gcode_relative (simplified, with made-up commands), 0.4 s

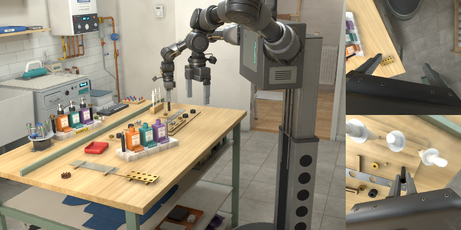R 457 -628 83, 0 1 -100, 3 -100 -1, 14. L 420 291 335, 0 0 -100, -39 92 0, 110. Base. Camera 640 1662 709, -9 -95 -30, -99 10 -3

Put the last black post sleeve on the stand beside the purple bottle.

T1 G91 G1 X0.6 Y15.8 Z42.7 A0.0 B-0.1 C0.5 S9.3
